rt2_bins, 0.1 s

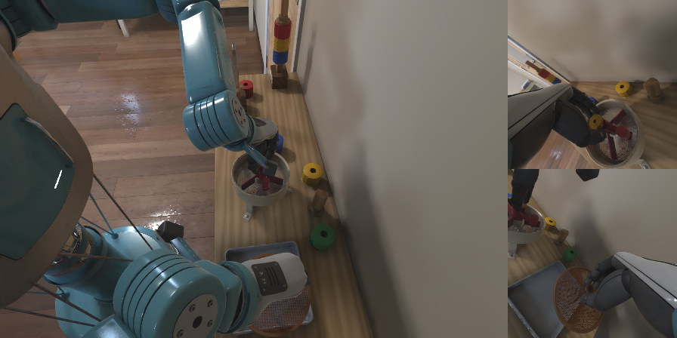R 576 -103 153, -1 0 -100, 90 43 -1, 13, tips 14 32 124, 24 61 125, 6 61 125. L 536 151 135, 0 -1 -100, -38 -92 1, 32, tips 15 -23 124, 23 -71 126, 6 -70 125. Base. Camera 562 -191 586, -7 58 -81, 99 11 -1

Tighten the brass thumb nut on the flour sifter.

0 128 128 128 128 128 128 255 128 128 128 128 128 128 128 128 128 128 128 128 129 127 174 169 128 128 128 128 128 128 128 128 128 128 128 128
